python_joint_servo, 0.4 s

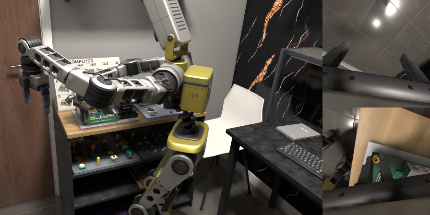R joints 73 7 -87 63 75 -83 164, 507 -11 46, 0 0 -100, 95 -30 0, 15. L joints 122 68 -102 81 -81 109 -98, 432 444 332, 0 0 -100, -92 38 0, 110. Torso joints 407. Base. Camera -227 1270 798, 22 -88 -41, -96 -27 7
right.servo_j([1.275, 0.123, -1.522, 1.107, 1.302, -1.452, 2.868])
right.gripper.move(0.015)
left.servo_j([2.124, 1.182, -1.787, 1.422, -1.407, 1.896, -1.717])
left.gripper.move(0.110)
torso.move(0.407)
base.move(0.000, 0.000, 0.000)

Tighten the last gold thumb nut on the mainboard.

right.servo_j([1.278, 0.123, -1.529, 1.108, 1.306, -1.449, 2.671])
right.gripper.move(0.030)
